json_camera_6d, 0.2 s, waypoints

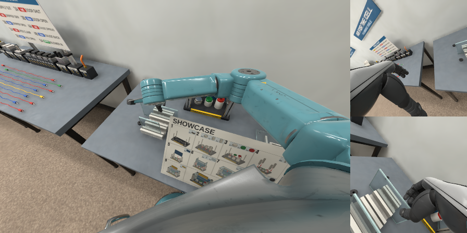R -66 -47 564, 1 57 82, 12 -82 56, 23, tips 15 28 124, 24 66 125, 7 66 125. L -479 -2 227, 0 62 79, 34 74 -58, 96, tips 15 12 123, 21 -106 124, 4 -106 125. Base. Head -20 52. Camera 1390, 0 -62 -79
{"right": {"position": [-0.066, -0.047, 0.564], "rotation": [-0.993, -0.095, 0.074, 0.121, -0.819, 0.560], "gripper": 0.023, "thumb": [0.015, 0.028, 0.124], "index": [0.024, 0.066, 0.125], "middle": [0.007, 0.066, 0.125]}, "left": {"position": [-0.479, -0.002, 0.227], "rotation": [0.941, -0.268, 0.209, 0.340, 0.739, -0.582], "gripper": 0.096, "thumb": [0.015, 0.012, 0.123], "index": [0.021, -0.106, 0.124], "middle": [0.004, -0.106, 0.125]}, "base": [0.000, 0.000, 0.000], "head": [-0.347, 0.906]}

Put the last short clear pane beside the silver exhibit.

{"right": {"position": [-0.104, -0.021, 0.554], "rotation": [-0.967, -0.200, 0.156, 0.253, -0.800, 0.544], "gripper": 0.024, "thumb": [0.015, 0.027, 0.124], "index": [0.024, 0.067, 0.125], "middle": [0.007, 0.067, 0.125]}, "left": {"position": [-0.479, -0.002, 0.227], "rotation": [0.941, -0.269, 0.208, 0.339, 0.740, -0.581], "gripper": 0.096, "thumb": [0.015, 0.012, 0.123], "index": [0.021, -0.106, 0.124], "middle": [0.004, -0.106, 0.125]}, "base": [0.000, 0.000, 0.000], "head": [-0.346, 0.906]}
